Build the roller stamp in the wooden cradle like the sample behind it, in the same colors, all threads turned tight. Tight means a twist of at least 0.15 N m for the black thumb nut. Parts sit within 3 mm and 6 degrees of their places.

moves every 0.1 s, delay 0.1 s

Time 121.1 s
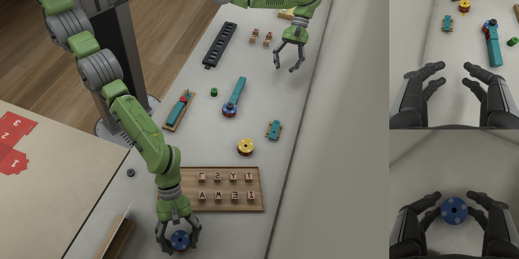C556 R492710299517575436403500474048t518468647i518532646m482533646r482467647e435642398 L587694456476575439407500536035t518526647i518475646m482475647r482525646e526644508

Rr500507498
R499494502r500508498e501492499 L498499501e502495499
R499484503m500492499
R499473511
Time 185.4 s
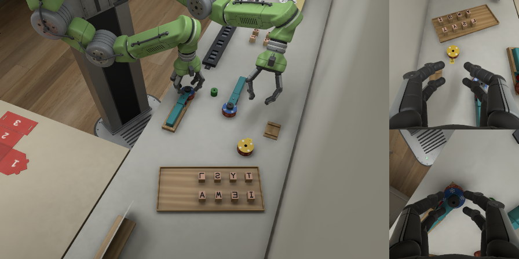C556 R494704440500600499590501543036t518474647i518526647m482526647r482474647e421666449 L555681406477578442407500538036t518526647i518474646m482474647r482526646e508646487

R498499500500440500500
R498499500500440500500
R499499500500441500500
R499499500500441501500
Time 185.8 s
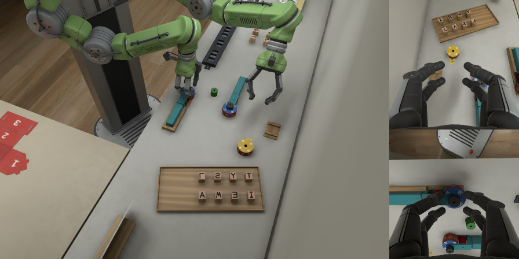C556 R494704440500600499527501596036t518474647i518526647m482526647r482474647e420663449 L555681406477578442407500538036t518526647i518474646m482474647r482526646e508646487

R499499500500440500500
R499500501501440500500
R499500501501441500500
R498500503500440500500
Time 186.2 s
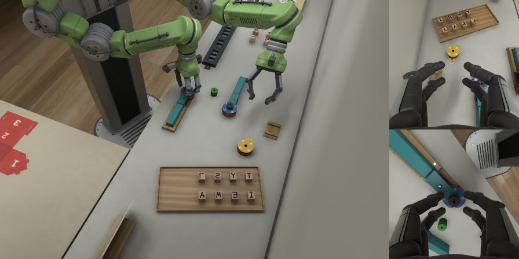C556 R494704440500600500446500584036t518474647i518526647m482526647r482474647e419659449 L555681406477578442407500538036t518526647i518474646m482474647r482526646e508646487

R498499507500440500500
R498499511500440500500
R498499512500445500500
R498500508500464500500
